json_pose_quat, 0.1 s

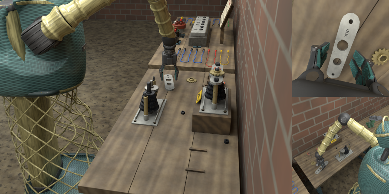R 634 190 40, -2 1 -100, 100 9 -2, 72. Base. Camera 663 -1577 784, -8 89 -44, 100 8 -3
{"arm": {"position": [0.634, 0.190, 0.040], "rotation": [0.009, -0.675, -0.738, 0.002], "gripper": 0.072}, "base": [0.000, 0.000, 0.000]}

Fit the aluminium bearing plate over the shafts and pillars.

{"arm": {"position": [0.635, 0.188, 0.026]}}
